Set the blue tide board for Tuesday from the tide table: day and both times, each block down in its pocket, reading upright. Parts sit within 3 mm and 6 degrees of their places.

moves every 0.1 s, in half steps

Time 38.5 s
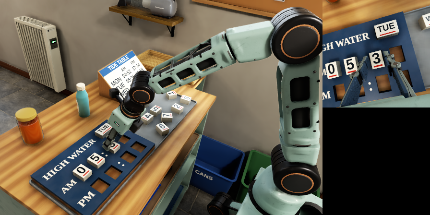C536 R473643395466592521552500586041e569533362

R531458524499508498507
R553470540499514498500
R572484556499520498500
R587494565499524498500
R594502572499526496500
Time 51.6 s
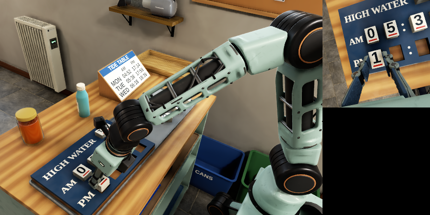C536 R470642356467593519552500586034e568533356

hold
R501502502
R501506502500498500500
R500510503
R498510501
R497516500
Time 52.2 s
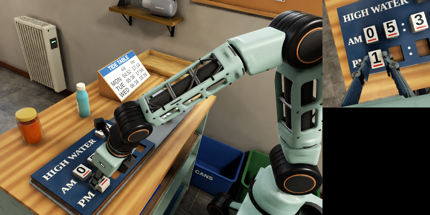C536 R470643356467593519551500586034e567533356

R499520498
R502514499
hold
hold
hold
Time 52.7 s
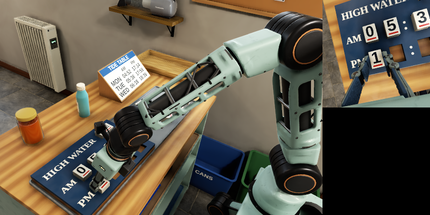C536 R470646356467593519551500586034e566534356

R500502500500500500510
R500502500500500500506
hold
hold
R500492500
R501480502
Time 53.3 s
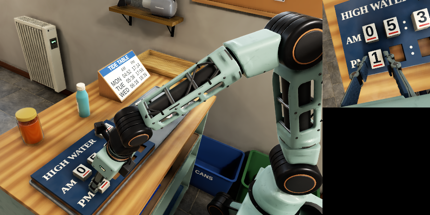C536 R470646356467593519551500586041e566534356

R504468509500498500500
R513462523500496500500
R525464549501492502507
R541474574503488500500
R552484596501484502500
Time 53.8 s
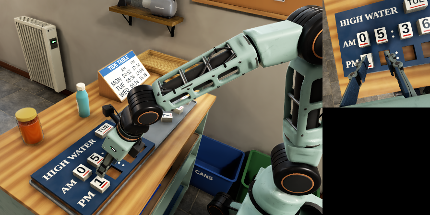C536 R476637366466592518546500589048e577530358

R560492605501482502500
R562496611501480502500
R562498611503480500500
R563502613503480500500
R563504610502480499500
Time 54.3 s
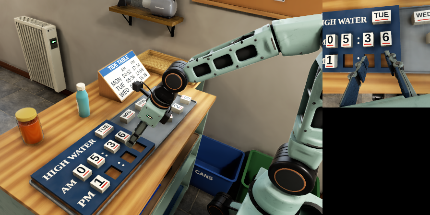C536 R493636396461591511529500596048e590528359

R563504613502480499500
R562504611503478500500
R563506610501478502500
R563506610501480502500
R561508607503480500500
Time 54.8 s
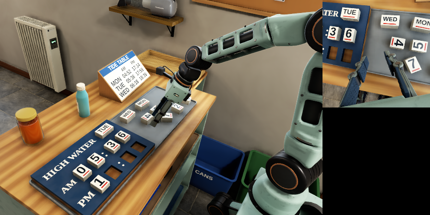C536 R510637426458591504511501599048e589529367

R556508601503482500500
R549512588501484502500
R538514567501488502500
R524516542502492499500
R511518522
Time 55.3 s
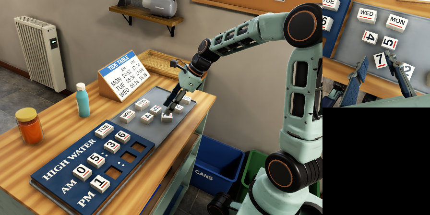C536 R522640446457590498497500600048e587532381

R503516508
R501508502
hold
hold
hold
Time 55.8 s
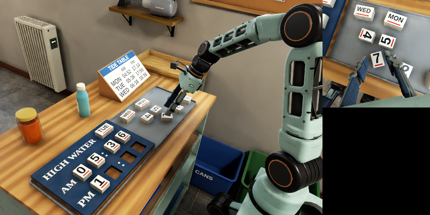C536 R522642447457590499497500600048e587533382

R499508498
R500518500
R500526500
R500530500
R500526500
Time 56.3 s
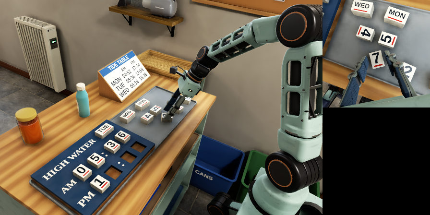C536 R522648447458591499497500600048e586534385

R500518500500502500483
R500508500
R499504498
hold
hold
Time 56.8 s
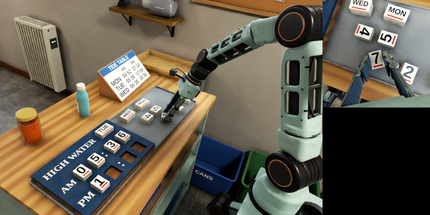C536 R522650447457590499498500600034e585535386

Re513502508
R500500500498498501495e525502513
Re528502517
R498500501501500502500e530502517
Re532504516
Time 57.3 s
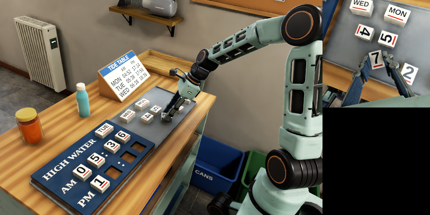C536 R522650447457590499497500600034e591535389

R500500500e533506517
Re532506519
Re533508520
Re534510522
Re534512522
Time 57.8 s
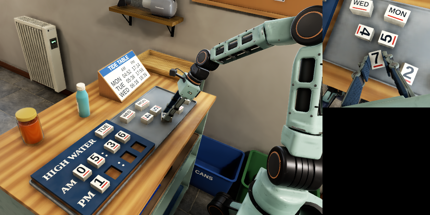C536 R522650447457590499497500600034e600537394

Re535512523
R500498500e537514522
Re538518524
Re538520527
Re538522527
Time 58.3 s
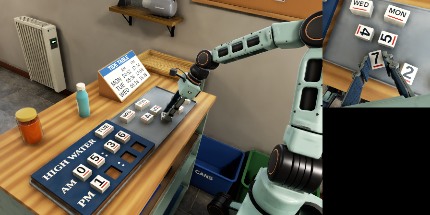C536 R522650447457590499497500600034e610541400

Re538524527
R499500498498500501500e539526528
Re539530531
R498500501e539532531
Re539536531
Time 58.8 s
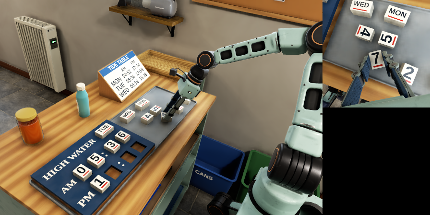C536 R522650447457590499497500600034e620548408

Re539540531
Re539544531
R500494500e535540526
R500480500e523520510
R499466496500502500500e510496493
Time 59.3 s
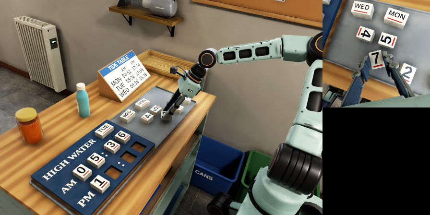C536 R522647447457590499497500600034e628558415

R493448488
R484438472500506500500
R469446443500512500500
R453462415500516500500
R440474395500520500500
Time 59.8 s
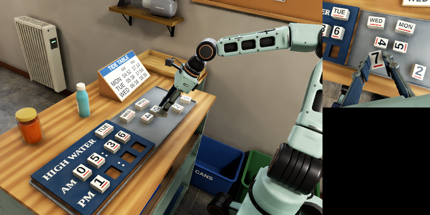C536 R514634433457590504508499600034e624546404

R435484384498522501500
R435492381498524501500e429442416
R436496383498524501500
R434498379498524501500
R437500387498522501500
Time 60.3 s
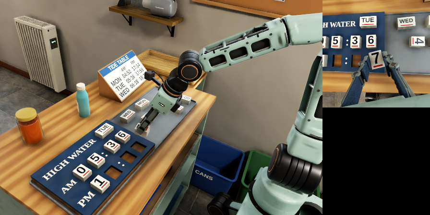C536 R496632401459590514531499595034e603530378

R449502406497518500500e440484427
R460502427497514500500e459496463
R463502435498512501500e468500491
R462504433498514501500e467504513
R464508432498514501500e459510531
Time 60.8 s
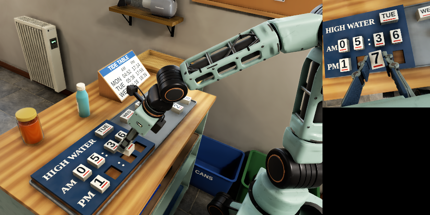C536 R485633381462590519545500590034e591529368

R464510432498512501500e452516539
R466518438498512501500e445518534
R473530451498510501500
R484534469
R494530485500502500500
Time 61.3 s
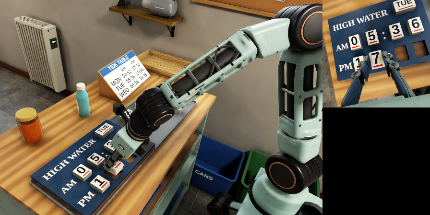C536 R478640369463590522552500586034e577533375

R499520496
hold
hold
hold
R498502501
R498506504499498498500
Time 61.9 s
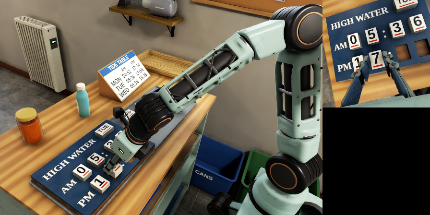C536 R478642369463590523552500585034e575533376

R498510504
R498512501
R499516498
R502518499
R502514499
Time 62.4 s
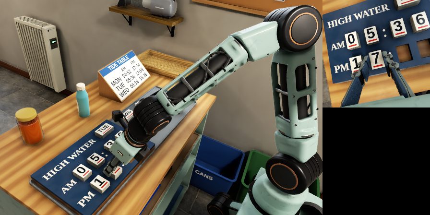C536 R478646369464591522551500586034e573535377

hold
hold
hold
R500502500500500500510
R500502500500500500506
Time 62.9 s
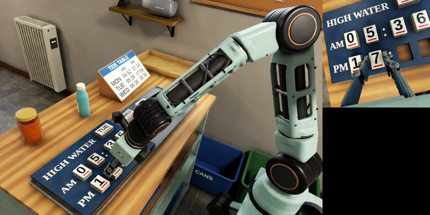C536 R478646369464591522551500586038e573535377

hold
hold
R500492503
R500478503
R503466510
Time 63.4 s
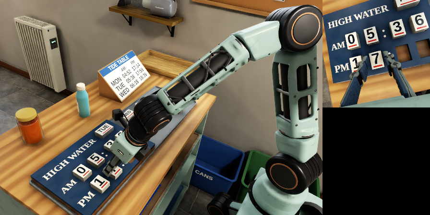C536 R478643369464591522551500586040e574534377

R508460527
R519466556500500500518e544488502
R530476585499500498500
R538486609498502497500
R541492620
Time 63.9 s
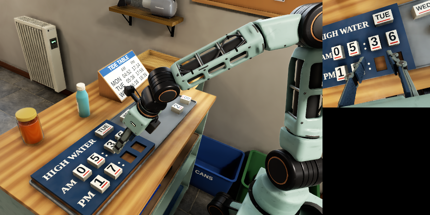C536 R485636390465591521552500586058e586531377

R543498623500502497500e543506533
R544502625500502497500e539512548
R544502627e538516554
R543504623500502497500
R543506623499502496500
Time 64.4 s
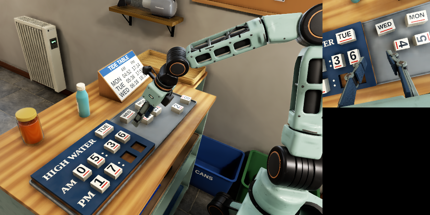C536 R497637424467592520552500585058e597535390

R544506625
R543508620499502498500e532534559
R540508613e528538557
R533512600500504497500e519534548
R526514578
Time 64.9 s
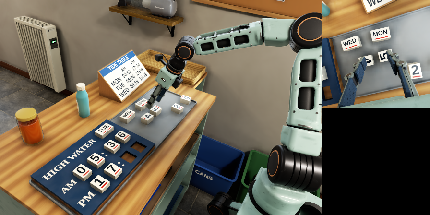C536 R508639453470593519554501584058e605545406

R517518550
R509518526
R502514509
hold
R500502500
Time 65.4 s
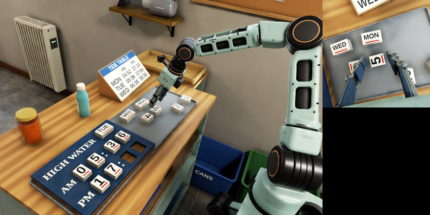C536 R509643459470593519554500584058e605548410

hold
hold
R502504496
R505510494500498500500
R505514494
R502518496
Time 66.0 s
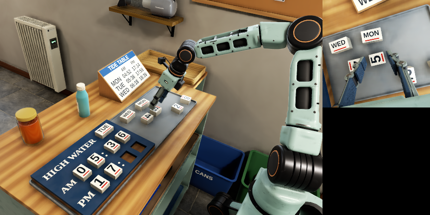C536 R510645458470593519553500585058e606547410

R502522499
R500524500
R499520498
R500514500500500500483
R500508500
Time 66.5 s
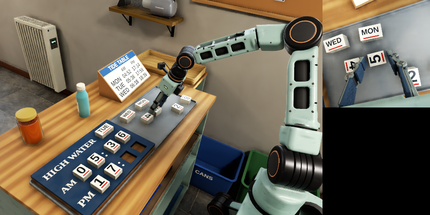C536 R510650457470593519553500585058e604548411

R500502500
hold
hold
hold
R500498500500500500495
R500486500
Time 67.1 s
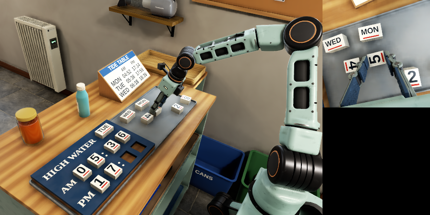C536 R510650457470593519553500585045e604548411

R499470498
R497450492500506500500e504486482
R494440479499514498500
R486444455499528498500
R476456428500542500500
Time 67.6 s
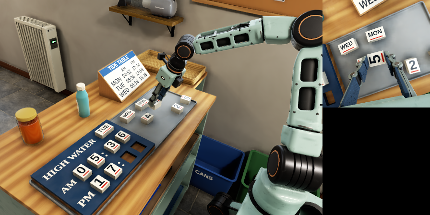C536 R508637451473593523566500575045e603542403

R470472407500554500500
R466482393499564498500e434462417
R464490389499566498500e435480441
R464496389497568500500e437494463
R464498389498570501500e434506482
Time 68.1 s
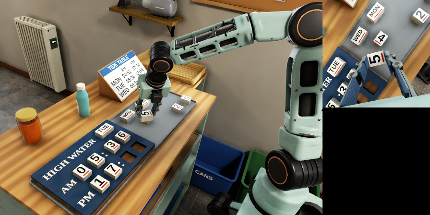C536 R499633422492593535597499524045e586533383

R463500388498570501500e426516496
R463502388498568501500e418524502
R465506391497568500500e416530501
R468510399497562500500e416532498
R471516412500554500500e425532494
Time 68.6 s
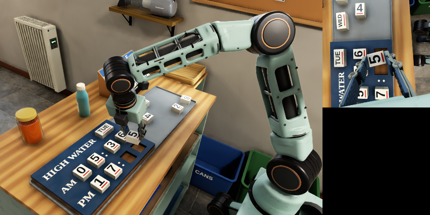C536 R489634393514593533593499464045e564540382

R479526436500540500500e442528493
R487534457498526501500e460524497
R494532479498514501500
R497526492
R499516498
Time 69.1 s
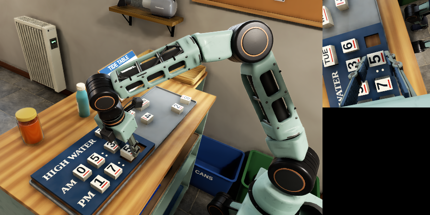C536 R487641385519593530585499448045e554546381

hold
hold
hold
R498502501
R498508501
R498510501
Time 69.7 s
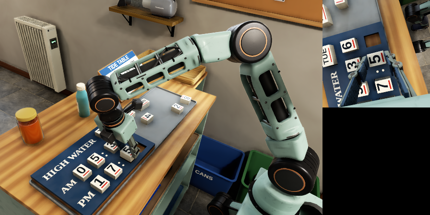C536 R486643385519593530586499448045e553546382

R500510503
R501516502
R500520500
R502514499
hold
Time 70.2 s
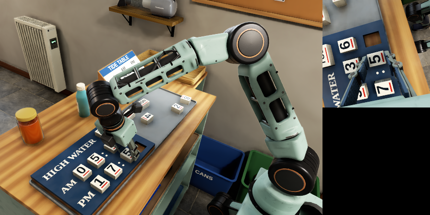C536 R486646385519593531586500448045e552547382

hold
R500504500500500500510
R500504500500500500506
hold
hold
R500492500
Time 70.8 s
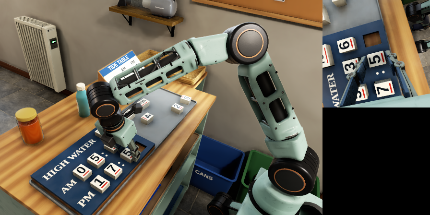C536 R487646385519593531586499448051e552547382

R500480500
R506470508
R514464522
R527466545500498500507e537480509
R542474571500496500500e551476514
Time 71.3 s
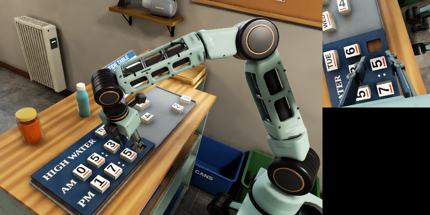C536 R490639390519593531586500449053e558543382

R554482595502496499500e560474513
R560490603e560476510
R564496605502498499500e557480509
R566498608502496499500
R564500607
